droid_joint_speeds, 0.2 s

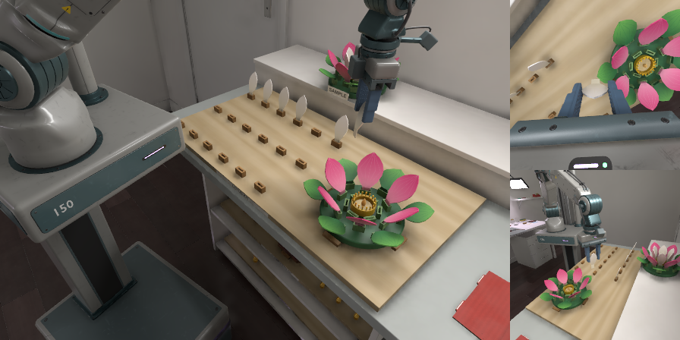R joints -33 49 23 76 -20 61 16, 487 440 196, -1 -2 -100, 67 -74 1, 38. Torso joints 573. Base. Camera 689 -186 549, -48 61 -63, 79 61 -2

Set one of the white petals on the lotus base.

[0.37, 0.06, 0.01, -0.11, -0.02, 0.04, 0.16, 0.68, 0.002, 0.000, 0.000, 0.00]
